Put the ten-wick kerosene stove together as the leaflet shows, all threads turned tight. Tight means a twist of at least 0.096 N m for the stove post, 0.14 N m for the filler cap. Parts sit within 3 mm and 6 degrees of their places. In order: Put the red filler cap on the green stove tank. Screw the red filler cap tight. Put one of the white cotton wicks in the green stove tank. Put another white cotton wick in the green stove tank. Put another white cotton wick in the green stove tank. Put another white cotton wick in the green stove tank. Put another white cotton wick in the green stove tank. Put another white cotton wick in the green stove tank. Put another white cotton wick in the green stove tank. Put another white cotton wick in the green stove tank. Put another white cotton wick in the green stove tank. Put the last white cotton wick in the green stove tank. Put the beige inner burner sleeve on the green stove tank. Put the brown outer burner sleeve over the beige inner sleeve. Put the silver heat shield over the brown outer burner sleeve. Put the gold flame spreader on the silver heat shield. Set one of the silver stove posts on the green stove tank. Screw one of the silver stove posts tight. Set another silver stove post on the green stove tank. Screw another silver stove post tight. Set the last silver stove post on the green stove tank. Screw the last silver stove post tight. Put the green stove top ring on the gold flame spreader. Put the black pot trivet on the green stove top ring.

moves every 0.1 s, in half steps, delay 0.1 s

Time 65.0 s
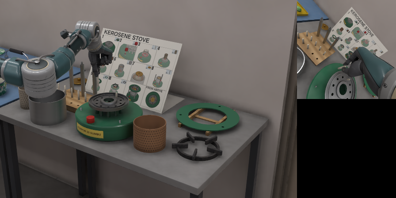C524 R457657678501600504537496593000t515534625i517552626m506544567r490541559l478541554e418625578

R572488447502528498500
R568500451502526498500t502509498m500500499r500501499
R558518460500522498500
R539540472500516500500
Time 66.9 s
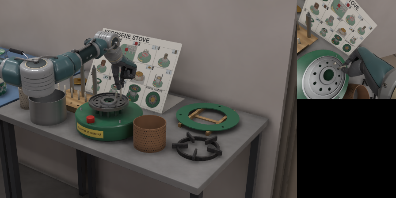C524 R476667666498600499558502582000t515534625i517552626m506544566r490541559l478541554e418625578

R498510500
R498510500
R498512500
R496512500
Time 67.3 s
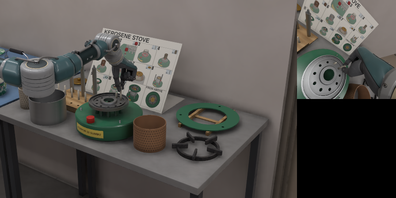C524 R476669666498600499558502582000t515534625i517552626m506544566r490541559l478541554e418626577

R496512500
R498510500
R498512500
R498512500
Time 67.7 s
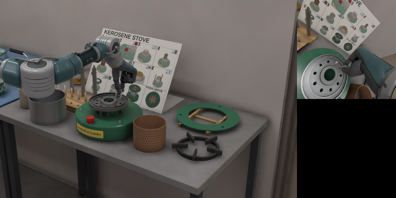C524 R476672666498600499558502582000t515534625i517552626m506544566r490541559l478541554e417626577

R496512500
R496512500
R498512500
R498510500
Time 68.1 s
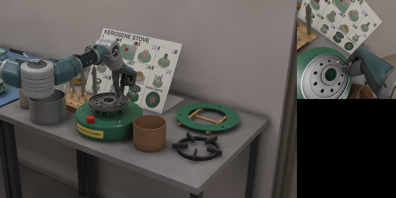C524 R476674666498600499558502582000t515534625i517552626m506544566r490541559l478541554e417626577

R498510500
R498510500
R498508500
hold
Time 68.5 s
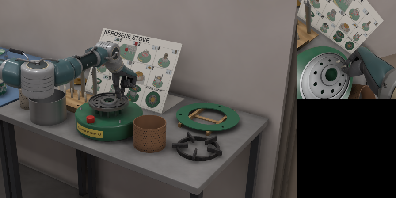C524 R476676666498600499558502582000t515534625i517552626m506544566r490541559l478541554e417627577

hold
hold
R498502500t500505499i500498500
Rt501500500i500501500
Rt500499500
